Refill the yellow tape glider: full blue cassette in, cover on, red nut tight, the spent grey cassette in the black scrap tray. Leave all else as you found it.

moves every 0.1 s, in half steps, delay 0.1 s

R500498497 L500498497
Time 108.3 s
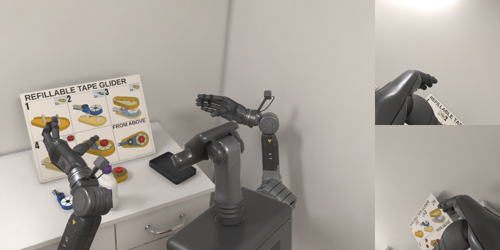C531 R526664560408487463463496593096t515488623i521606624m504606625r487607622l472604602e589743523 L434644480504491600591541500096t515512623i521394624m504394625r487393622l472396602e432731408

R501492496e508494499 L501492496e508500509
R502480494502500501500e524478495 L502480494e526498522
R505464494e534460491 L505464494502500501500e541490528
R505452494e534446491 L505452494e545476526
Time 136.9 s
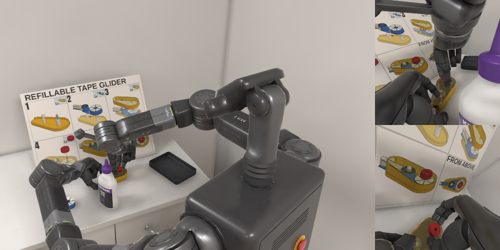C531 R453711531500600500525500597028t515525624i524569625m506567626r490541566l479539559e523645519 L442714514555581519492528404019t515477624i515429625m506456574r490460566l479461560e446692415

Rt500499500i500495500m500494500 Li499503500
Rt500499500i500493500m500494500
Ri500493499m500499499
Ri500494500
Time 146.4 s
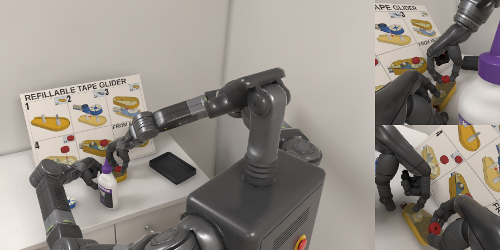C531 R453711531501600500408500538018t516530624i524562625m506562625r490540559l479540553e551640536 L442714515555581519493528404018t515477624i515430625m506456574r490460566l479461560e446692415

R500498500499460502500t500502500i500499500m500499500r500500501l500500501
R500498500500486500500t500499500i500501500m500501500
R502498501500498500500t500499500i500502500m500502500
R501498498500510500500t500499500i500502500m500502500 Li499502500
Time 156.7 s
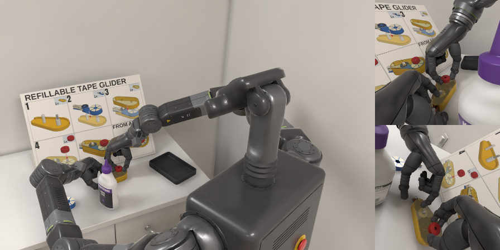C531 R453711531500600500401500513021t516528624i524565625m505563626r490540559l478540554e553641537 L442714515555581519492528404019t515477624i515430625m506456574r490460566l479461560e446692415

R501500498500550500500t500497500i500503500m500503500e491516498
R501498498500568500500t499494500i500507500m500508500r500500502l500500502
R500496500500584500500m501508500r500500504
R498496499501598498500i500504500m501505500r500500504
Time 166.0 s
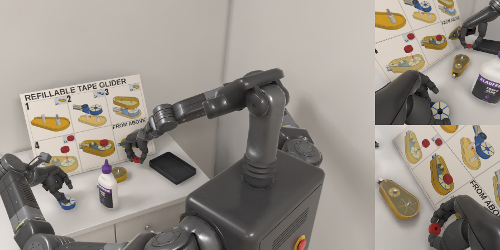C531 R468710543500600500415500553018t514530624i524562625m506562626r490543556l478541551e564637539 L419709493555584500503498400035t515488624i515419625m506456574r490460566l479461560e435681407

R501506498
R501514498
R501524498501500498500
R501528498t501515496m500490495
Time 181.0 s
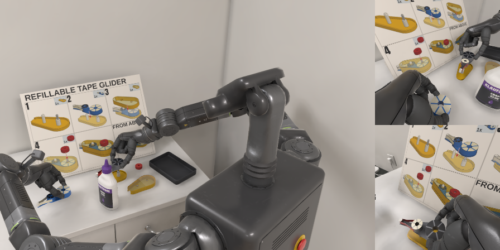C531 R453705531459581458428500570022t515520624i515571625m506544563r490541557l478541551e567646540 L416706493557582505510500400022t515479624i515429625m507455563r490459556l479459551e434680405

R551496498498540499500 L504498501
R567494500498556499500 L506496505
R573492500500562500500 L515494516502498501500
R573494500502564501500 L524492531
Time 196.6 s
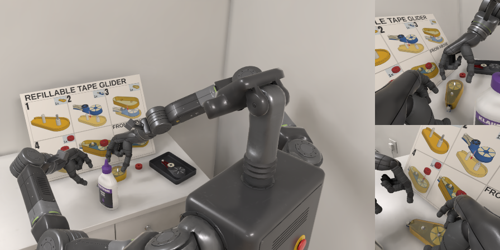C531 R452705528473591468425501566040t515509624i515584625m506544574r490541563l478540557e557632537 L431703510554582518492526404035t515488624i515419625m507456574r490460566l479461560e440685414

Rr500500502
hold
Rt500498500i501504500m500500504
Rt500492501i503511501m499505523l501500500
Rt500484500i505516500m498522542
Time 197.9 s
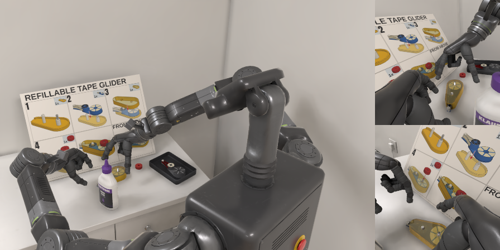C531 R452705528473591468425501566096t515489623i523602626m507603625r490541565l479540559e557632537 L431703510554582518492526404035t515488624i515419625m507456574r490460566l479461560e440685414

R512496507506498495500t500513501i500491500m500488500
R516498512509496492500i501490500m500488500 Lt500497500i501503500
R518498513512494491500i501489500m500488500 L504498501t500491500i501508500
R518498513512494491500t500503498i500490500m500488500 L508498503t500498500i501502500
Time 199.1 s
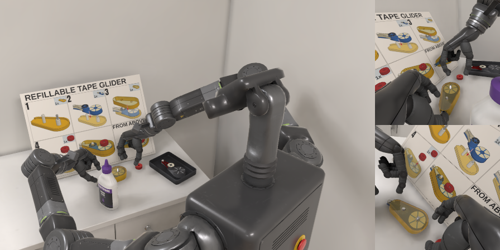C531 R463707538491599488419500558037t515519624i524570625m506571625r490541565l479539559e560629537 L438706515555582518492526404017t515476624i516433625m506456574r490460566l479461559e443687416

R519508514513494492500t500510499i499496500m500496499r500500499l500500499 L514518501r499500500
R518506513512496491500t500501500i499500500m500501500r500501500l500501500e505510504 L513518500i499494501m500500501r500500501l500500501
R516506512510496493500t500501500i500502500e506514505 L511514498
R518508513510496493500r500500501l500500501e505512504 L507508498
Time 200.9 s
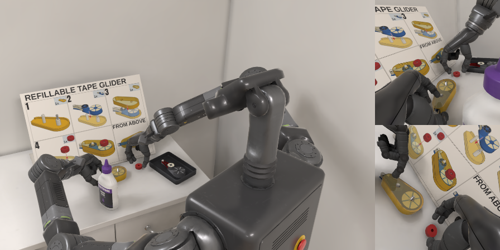C531 R469715543500600500415500553035t515522624i524572625m506572625r490540566l478539560e562634538 L441711515555582518492526404018t515477624i515430625m506456574r490460566l479461560e444690415

R501512498t500504500i500495500m500495500
R501508498t500504500i500495500
Rt500504500i500495500m500495500
Rt500503500i500495500m500495500
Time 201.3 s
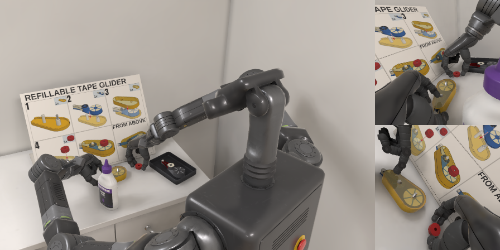C531 R469717544500600500415500553027t515526624i524567625m506567625r490540566l478539560e561635538 L441711515555582518492526404018t515477624i515430625m506456574r490460566l479461560e444690415

Rt500503500i500495500m500495500
Rt500503500i500495500m500495500
Rt500499500i500494500m500499500
Rt500504499i500498499m500498499
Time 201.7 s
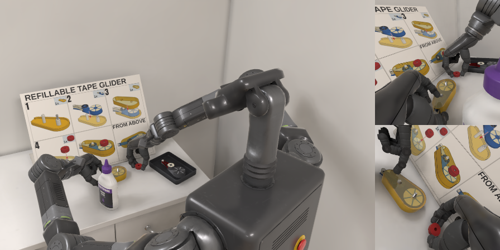C531 R469717544500600500415500553021t515527625i524562626m506563626r490540566l478539560e561635538 L441711515555582518492526404018t515477624i515430625m506456574r490460566l479461560e444690415

Rt501511497i499496498m500496498r500500498l501500498
Rt501517495i499495497m500493497r500500497
Rt501513497i499496499m500495498l501500497
Ri499494499m499494498r500500497
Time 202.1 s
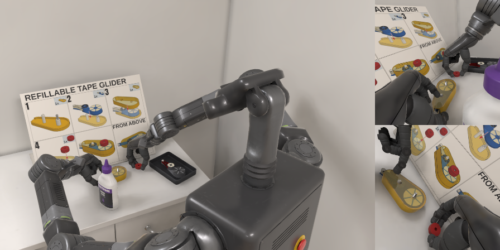C531 R469717544500600500415500553018t515529624i524562625m507562625r490540564l479539558e561635538 L441711515555582518492526404018t515477624i515430625m506456574r490460566l479461560e444690415

Rr500500497l501500497
R501490498t501512497i499493498
R500480497r500500497l500500498 L500500497
R496462495500498500500t501513496m500493497l500500498 L501504498
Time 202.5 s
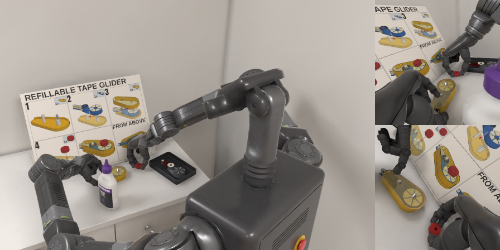C531 R469716544500600500415500553018t515529624i524561626m506562625r490540561l479539555e562635538 L441711515555582518492526404018t515477624i515430625m506456574r490460566l479461560e444690415

R491450488500494500500r500500497l500500498 L502504497
R476448479500482500500t501514496l500501498 L502504497
R458458466501468498500r499501498 L501504496
R442472457501456498500i498493497l500501499 L500504497
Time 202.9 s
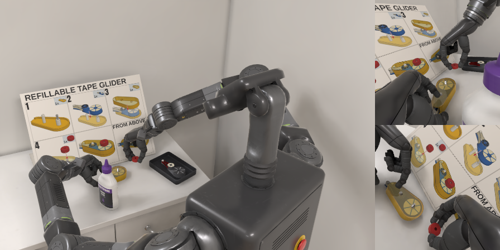C531 R464706540500600500409500542018t515529624i524561626m506562625r490540558l479540552e560630537 L441713515555582518492526404018t515477624i515430625m506456574r490460566l479461560e445690415

R436482452500452500500t501515496l500501499 L500502497
R447492460500462500500m500493497r500501499
R468496473500476500500t501516496i499492498m500492497l500501499
R487498488499488502500r500501499
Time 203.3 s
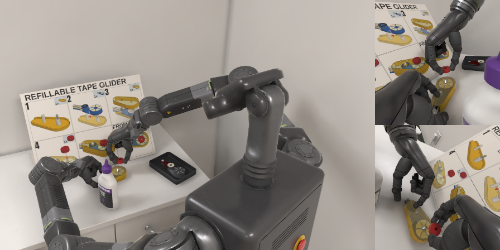C531 R453704533501600500402501518018t515529624i523562625m506562625r490541557l478541552e553632535 L441713515555582518492526404018t515477624i515430625m506456574r490460566l479461560e445690415

Rr500501499
R503498500r500502499
hold
hold
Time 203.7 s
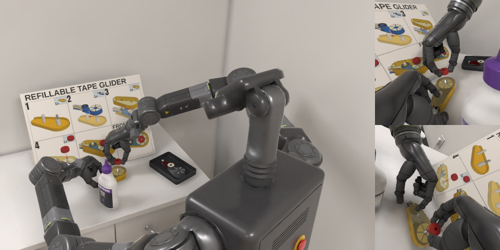C531 R452704532500600500401500515018t515529624i524562625m506562625r490543556l478542551e552633535 L441713515555582518492526404018t515477624i515430625m506456574r490460566l479461560e445691415

R500502497
R501506496
R501510496
R502510497
R502510497
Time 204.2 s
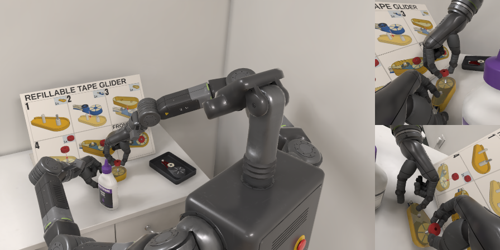C531 R452706532500600500401500515018t515529624i524562625m506562625r490543556l478542551e551634535 L441713515555582518492526404018t515477624i515430625m506456574r490460566l479461560e445690415

R502510497e492498497
R501510496503500500500e492498497
R500510497e496506499
R500510497e496506499
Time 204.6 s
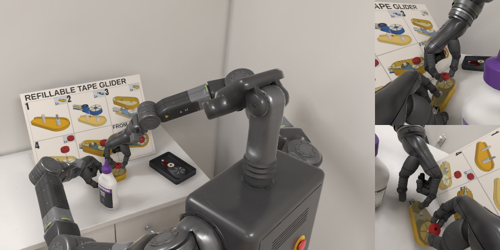C531 R452708531500600500401500515018t515529624i524562625m506562625r490543556l478542551e550634535 L441713515555582518492526404018t515477624i515430625m506456574r490460566l479461560e445691415

R501510498
R501504498
hold
hold
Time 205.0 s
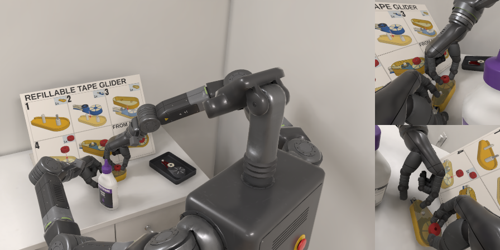C531 R452711531500600501401500515018t515529624i524561625m506562625r490543556l478542551e550635535 L441713515555582518492526404018t515477624i515430625m506456574r490460566l479461560e445690415

hold
L501500498
L501504498
L501506498
L501508496
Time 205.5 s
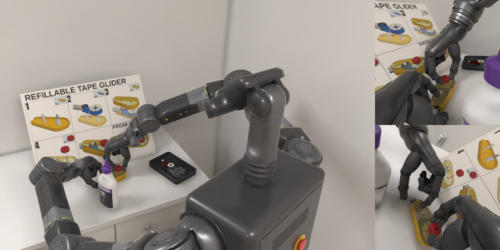C531 R452711531500600501401500515018t515529624i524561625m506562625r490543556l478542551e550635535 L441714515555582518492526404018t515477624i515430625m506456574r490460566l479461560e445690415

L501510496
hold
L501510498497500500500
hold
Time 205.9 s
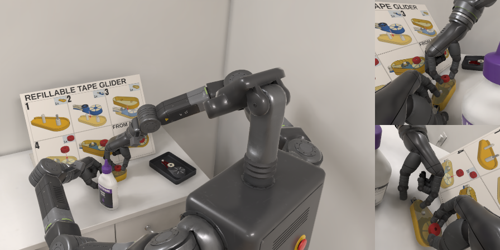C531 R452711531500600501401500515018t515529624i524561625m506562625r490543556l478542551e550635535 L441714515555581519493527404019t515477624i516429625m506456574r490460566l479461560e445690415

hold
Li499500501
hold
R502498497500512500500e497502500 Li498500501
R502498497498538499500e496510499 Li498500500e500502503
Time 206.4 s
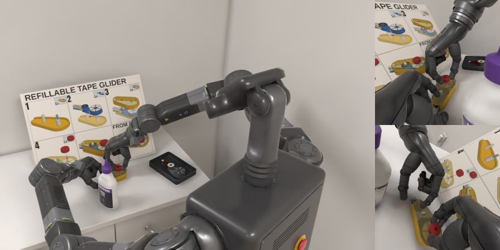C531 R452711531500600501401500515018t515529624i524561625m506562625r490543556l478542551e550635535 L441714515555581519493527404019t515477624i516430626m506456574r490460566l479461560e445690415

R500498497498560499500e493522500
R498498499500570500500e484534498
R498498499502588501500
R498498499502606501500
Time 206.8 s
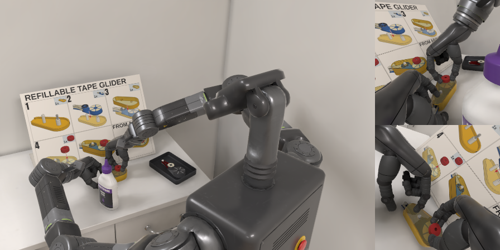C531 R453711531501600500417501555018t514529624i524561625m506562625r490543556l478542551e548639535 L441714515555581519493527404019t515477624i515429626m506456574r490460566l479461560e445691415

R500498497503616500500
R500496497501618498500
R500496497500618500500
R500498497500610500500t502513497i499494498m500494498 L502512497i499502499
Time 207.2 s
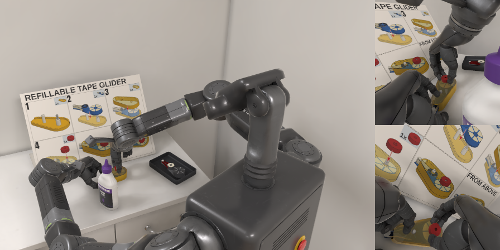C531 R452711532500600500483500599018t514529624i524561625m506562625r490543556l478542551e533641527 L441714515555581519493527404019t515477624i515429626m506456574r490460566l479461560e445691415

R501498496501574498500t501504499i500498499m500498499
R501498496500532497500t500499500i500501500m500501500
R503498500500506500500t500498500i500501500
R504498501502490501500t501498500i500502500m500501500 L504510498
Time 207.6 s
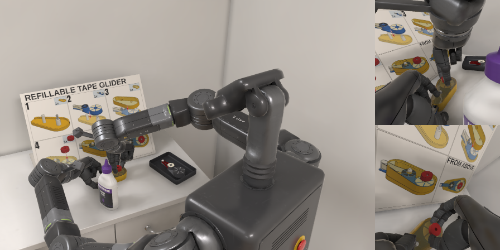C531 R452711531500600500526500597021t513527624i524563625m506564626r490543556l478542551e522644518 L441714515555581519493528404019t515477624i515429625m506456574r490460566l479461560e445691415

R504498501500450500500t501498500i500502500m500502500 Li500502500
R502498501500410500500t501495500i500507500m500507500r500499501l500499501
R503498502499388502500t500495500i500508500m500508499r500499502
R504498498499384502500t500496500m500506499r500498506l501498505
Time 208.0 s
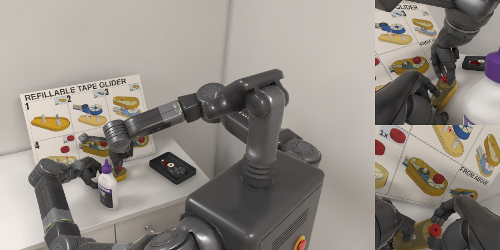C531 R452711531500600500483500599029t514524624i524567625m506568626r490543556l478541551e529642524 L441714515555581519493527404019t515477624i515429625m506456574r490460566l479461560e445691415

R503498500500384500500m500502500r500499504l501499504
R503498500500388500500t501500500i499501500r500498507 Li500503501
R503498500499400502500l501499503e558498526
R501498498499414502500r500499504
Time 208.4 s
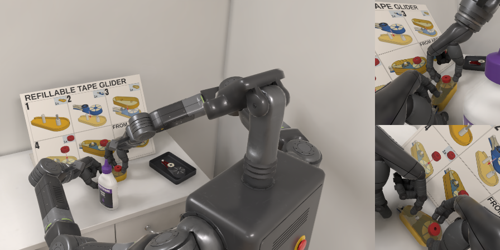C531 R453711531501600500412501548035t515522624i524571625m506572626r490540564l479540556e549640535 L441714515555581519493527404019t515477624i515430626m506456574r490460566l479461560e445691415

R500498500499426502500t500503500i500498500m500497500r500500502l500499504e521502508 L504512495i499502500
R499498502499452502500t500505500i500495500m500494500
R499498502499480502500t500505500 Li499502499
Rt500504500i500495500m500494500
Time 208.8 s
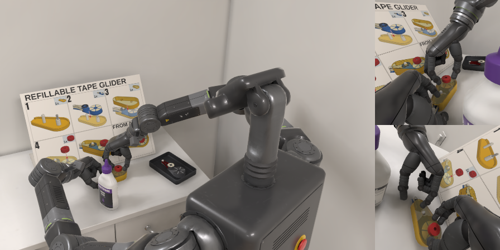C531 R453711531500600500401500515029t515525624i523569625m506568626r490540566l479538560e552640536 L441714515555581519493527404019t515477624i515430626m506456574r490460566l479461560e445690415

Rt500504500i500495500m500494500
Rt500504500i500495500m500494500
Rt500499500i500495500m500494500
Rt500502499i500499499m500498499 L502512497
Rt501510498i500496499m500496498r500500499l500501499
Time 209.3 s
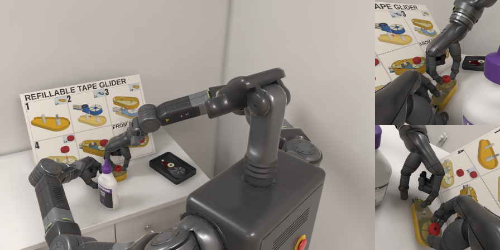C531 R453711531500600500401500514021t515526625i524563626m506561626r490540566l479539560e552641536 L441714515555581519493528404019t515477624i515430625m506456574r490460566l479461560e445690415

R501498498500504500500t501517496i499494498m500494497r500500497l501500497
R501498498500526500500t501519495i499492498m500492496e496504499
R501498498500552500500t501519494i498491497m499491496r500500497l501501497e490506497
R501498498500570500500m499490496r500500497l501501497
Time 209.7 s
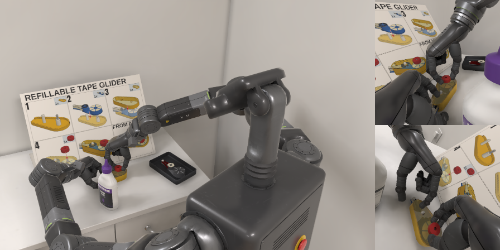C531 R453711531500600499403500526018t515529624i524562625m507562626r490540563l479539557e552641536 L441714516555581519493528404019t515477624i515430625m506456574r490460566l479461560e445690415

R498498499500586500500t503518495
R498498499500602500500r500500497l500500498
R498496499501612498500
R500498497501618498500r500500497l500500498
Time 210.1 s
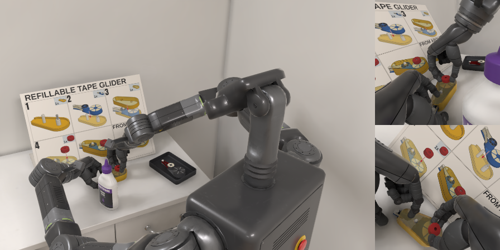C531 R453711531499600499439500579018t515529624i523562625m506561626r491540560l479540554e544641533 L441714516555581519493527404019t515477624i515429625m506456574r490460566l479461560e445691415

R500498497501618498500
R500496497500616500500t502517495i499493498m500492497
R501496496500584500500t501508498i500497499m500496498r500501500
R501498496501540498500t500499500i500501500m500500499r500500501l500500501 Li500504499
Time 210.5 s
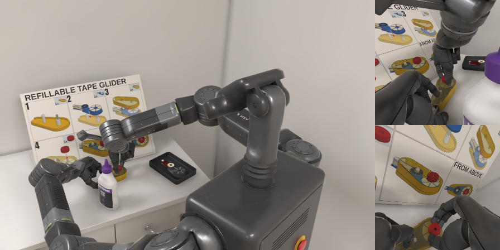C531 R453711532499600500516500599018t515529624i523562625m506561626r491540558l479540553e527643522 L441714515555581519493528404019t515477624i515429625m506456574r490460566l479461560e445691415

R501498498m500501500
R503498500498498499500t500498500i499501500m500501500
R502498501498464499500t501498500i500502500m500502500 Li499503500
R500498500500420500500t501496500i500504500m500504500
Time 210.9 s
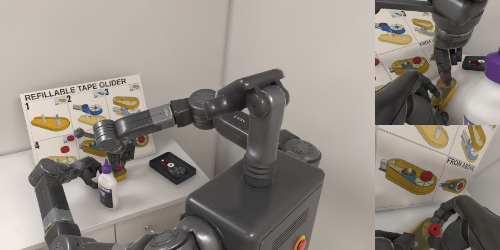C531 R452711531500600500516500599023t514526625i523564625m506564626r491540559l479540554e524644520 L441714515555581519493528404019t515477624i515430625m506456574r490460566l479461560e445691415

R502498501500394500500t501494500i500507500m500510499r500500503l500500502
R504498501500386500500t500496500m500508500r500500504l500499504
R503500500500382500500i500504500m500505500r500499503
R501498498499382502500r499500502l500500504
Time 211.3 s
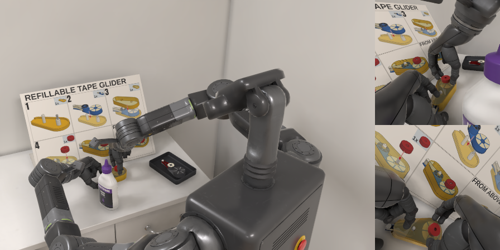C531 R452711531501600500441500581035t515521625i523571625m506572626r491540562l479539557e541641531 L441714515555581519493528404019t515477624i515430625m506456574r490460566l479461560e445691415

R501498498499394502500r499500502l500500502e567498530
R503498500499412502500
R502498501499424502500t500502500i500499500m501499500r500501503l501500501
R500498500499444502500t500506500i500495500m501494500e514500505 Li500503500
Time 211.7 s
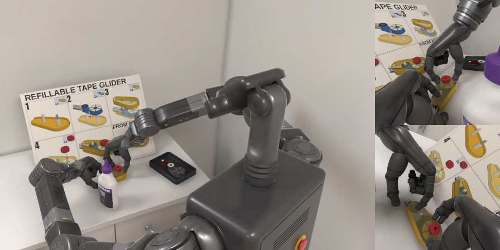C531 R453711531501600500406500533036t515521625i523571625m506572626r490540564l478539559e550640535 L441714515555581519493527404019t515477624i515430625m506456574r490460566l479461560e445690415

R499498502499472502500
R498496499t500505500i500495500m500494500
R501500498500498500500t500505500i500495500m500494500
R501498498t500502500i500495500m500494500
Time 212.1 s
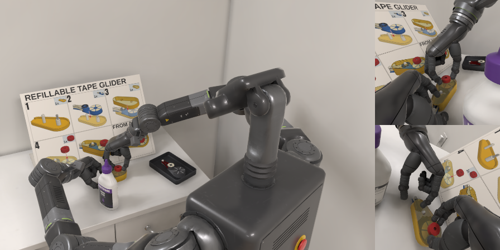C531 R453711531500600500401500514024t515527625i523566625m507566626r490540566l479539560e552640536 L441714515555581519493528404019t515477624i515430626m506456574r490460566l479461560e445690415

Rt500499500i500495500m500494500
Rt500503499i500499499m500498499
Rt501510498i500496499m499496498r500500499l500500499
Rt501518495i499494498m499494497r500500497l500500497
R501498498500518500500t502520494i499492497m499492496e497508500 Li499502499
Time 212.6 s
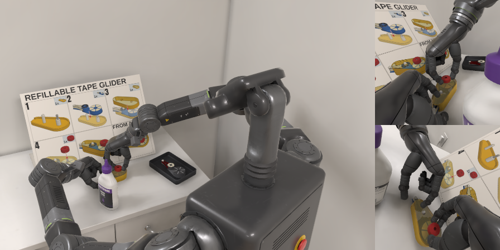C531 R453711531500600500401500514019t515529625i524563626m506562626r490540565l479539559e552641536 L441714515555581519493528404019t515477624i515430626m506456574r490460566l479461560e445690415

R501498498500546500500t502518494r500500497e491512498
R500498497500566500500i498491497m500491496r500500497l501501497
R498498499500580500500t502517495
R498498499500598500500r500500497
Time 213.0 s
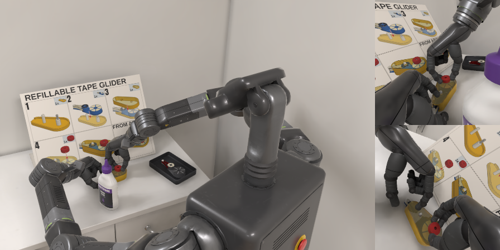C531 R453711531500600500411500546018t515530624i524563625m506562625r490540562l479540556e550642536 L441714516555581519493527404019t515477624i515430625m506456574r490460566l479461560e445690415

R498498499500610500500r500500497l500500498
R498498499502618501500 Li499503500
R498496499501616498500r500501497l500500498 L502510497
R500498497501618498500
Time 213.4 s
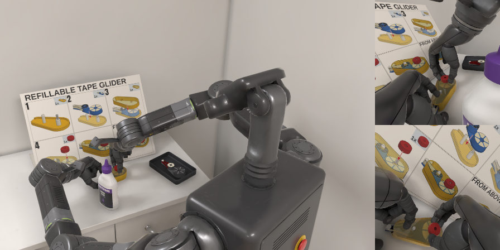C531 R453711532499600500470500595018t514529624i523562625m506562625r490540559l479540553e537642529 L441714515555581519493527404019t515477624i515429625m506456574r490460566l479461560e445690415

R501498496501596498500t502510498i500495499m500495499r500500499
R502496497501554498500t500501500i500499500m500499500r500499501l500500501
R502498497498520499500t500499500i500501500m500501500
R503498500498502499500t500498500i499502500m500501499
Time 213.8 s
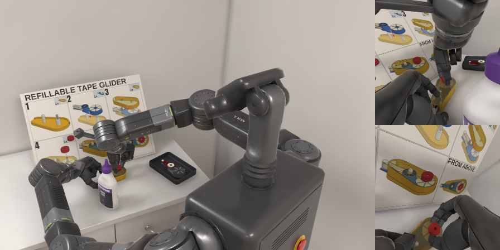C531 R452711531500600501525499597020t514528625i524563625m507563626r491540558l479540553e523645519 L441714515555581519493527404019t515477624i515429625m506456574r490460566l479461560e445690415

R501500498500476500500t501498499m500502499
R500500500500434500500t501498500i500503500m500502500
R502498501499400502500t501494500i500507500m500509500r500500502l500500502 Li500503501
R504498501499386502500t501495500m500509500r500500504
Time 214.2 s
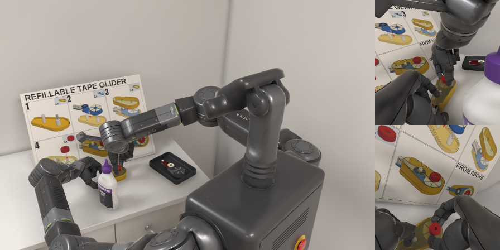C531 R452711531500600500485500599027t514525624i523567625m506567625r490540559l479540553e531643525 L441714515555581519493528404019t515477624i515430625m506456574r490460566l479461560e445690415

R504498501500384500500m500506500r500499504 Li500503500
R503498500500384500500m500501500r500500502l500500502
R501498498499392502500r500500502
R501498498499408502500r500500502l500500502e549502522
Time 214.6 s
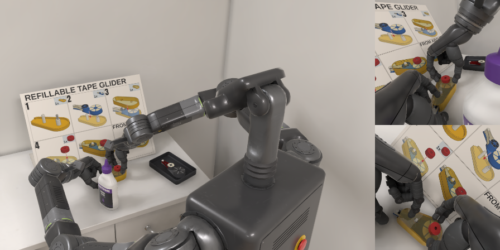C531 R453711531501600500423500564036t515522624i523572625m506573625r491539562l478540556e544641533 L441714515555581519493527404018t515477624i515430626m506456574r490460566l479461560e445690415

R501498498499422502500l500500502e529498512
R500496500499436502500t500503500i500496500m500496500r499501503l501499503
R499496502499462502500t500504500i500495500m500495500e506498502
Ri500495500m500495500
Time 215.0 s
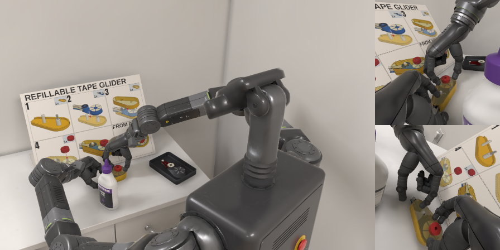C531 R453711531500600500401500515031t515524624i523569626m506569625r490540566l479539559e552641536 L441714516555581519493527404018t515477624i515431626m506456574r490460566l479461560e445691415

Rt500503500i500495500m500495500
Rt500503500i500495500m500495500 Li499501500
Rt500503500i500495500m500495500 Li499501499
Rt500503500i500494500m500495500
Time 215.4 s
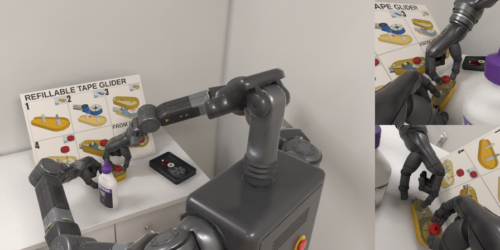C531 R452711531500600500401500515022t515527624i523563626m506564626r490540566l479539560e552641536 L441714516555581519493527404019t515477624i515430625m506456574r490460566l479461560e445691415

Rt500504501i500499500m500500499
Rt500503500i500497499m500497499r500500499
Rt501510497i499495497m500495497r500500497l500500498
R503498500500508500500t501516495i499491497m499491497e502506501
R501500498500534500500t501516495r500500497l501500497e497516500
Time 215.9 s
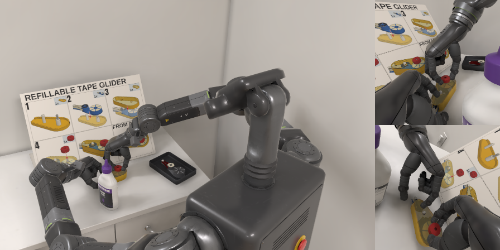C531 R453711531500600500401500515019t515529624i524562625m507563625r490540565l479539559e552641536 L441714516555581519493527404019t515477624i515430625m506456574r490460566l479461560e445691415

R501498498500560500500i499490498m499491497r500500497e490516497 Li500502501
R500498500500576500500i498490497l501501497
R500498500500594500500r500500497
R498498499500608500500t502516495r500500497l500500498 L501512496i499502500
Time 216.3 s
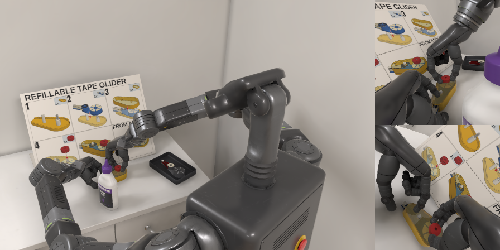C531 R453711531500600499417501556018t514529624i524561625m506562625r490540562l479540555e549643536 L441714515555581519493527404019t515477624i515429626m506456574r490460566l479461560e445690415

R498498499503616500500i499492497l500500498
R500498497501616498500t503517495r500501497l500500498
R500498497500616500500
R500498497500606500500t503512497i499495499m500494498r500500499 Li499503499
